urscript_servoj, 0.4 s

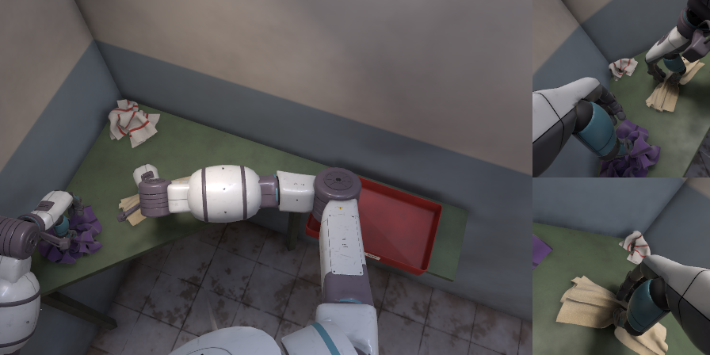R joints 88 29 -78 105 29 -82 73, 741 22 34, 3 0 -100, 100 1 3, 20, tips 22 43 149, 30 80 152, 6 87 153. L joints 55 39 -18 117 47 -89 11, 692 233 136, 0 0 -100, -91 41 0, 39, tips 21 -28 154, 30 -88 155, 6 -88 155. Torso joints 453. Base. Camera 111 -87 1286, 40 -16 -90, -38 -92 0
servoj([1.5350, 0.5054, -1.3637, 1.8326, 0.5075, -1.4315, 1.2809]) # right
rq_move(213) # right
set_thumb([0.022, 0.043, 0.149]) # right
set_index([0.030, 0.080, 0.152]) # right
set_middle([0.006, 0.087, 0.153]) # right
servoj([0.9607, 0.6819, -0.3113, 2.0473, 0.8251, -1.5490, 0.1910]) # left
rq_move(171) # left
set_thumb([0.021, -0.028, 0.154]) # left
set_index([0.030, -0.088, 0.155]) # left
set_middle([0.006, -0.088, 0.155]) # left
set_torso([0.453])
set_base([0.000, 0.000, 0.0000])

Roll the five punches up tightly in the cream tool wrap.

servoj([1.5425, 0.5074, -1.3530, 1.8452, 0.5153, -1.4480, 1.2767]) # right
rq_move(252) # right
set_thumb([0.024, 0.053, 0.147]) # right
set_index([0.030, 0.070, 0.150]) # right
set_middle([0.006, 0.078, 0.152]) # right
rq_move(172) # left
set_index([0.030, -0.087, 0.154]) # left
